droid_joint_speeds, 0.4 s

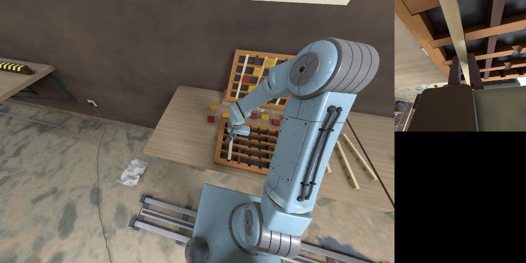R joints -3 31 18 124 -26 35 25, 444 120 57, -5 0 -100, -1 -100 0, 13. Torso joints 528. Base. Camera 11 202 656, 57 14 -81, 24 -97 0

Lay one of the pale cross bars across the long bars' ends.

[-0.01, 0.05, -0.02, 0.01, -0.01, -0.04, 0.02, 1.00, 0.000, 0.000, 0.000, 0.000]
